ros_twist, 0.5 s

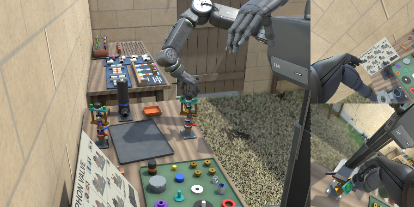R 442 -209 1049, 0 0 -100, -97 26 0, 20, tips 13 23 105, 20 57 105, 5 55 105, -8 34 53, -18 33 48. L 543 340 1389, 0 0 -100, -100 0 0, 81, tips 13 10 103, 18 -89 104, 3 -90 105, -11 -90 102, -24 -88 86. Base. Camera 904 849 1522, -26 -88 -40, -96 29 -3

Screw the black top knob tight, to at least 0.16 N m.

right_twist: {linear: {x: 0.001, y: 0.002, z: -0.001}, angular: {x: 0.00, y: 0.01, z: -1.25}}
right_gripper: {position: 0.005}
right_thumb: {thumb_x: 0.000, thumb_y: 0.000, thumb_z: 0.000}
right_index: {index_x: -0.002, index_y: -0.003, index_z: -0.001}
right_middle: {middle_x: -0.002, middle_y: -0.003, middle_z: -0.001}
right_ring: {ring_x: 0.000, ring_y: 0.000, ring_z: -0.002}
right_little: {little_x: -0.001, little_y: 0.000, little_z: -0.005}
left_twist: {linear: {x: 0.000, y: -0.001, z: 0.000}, angular: {x: 0.00, y: 0.00, z: 0.00}}
left_gripper: {position: 0.081}
left_thumb: {thumb_x: 0.000, thumb_y: 0.000, thumb_z: 0.000}
left_index: {index_x: 0.000, index_y: 0.000, index_z: 0.000}
left_middle: {middle_x: 0.000, middle_y: 0.000, middle_z: 0.000}
left_ring: {ring_x: 0.000, ring_y: 0.000, ring_z: 0.000}
left_little: {little_x: 0.000, little_y: 0.000, little_z: 0.000}
cmd_vel: {linear: {x: 0.000, y: 0.000}, angular: {z: 0.000}}
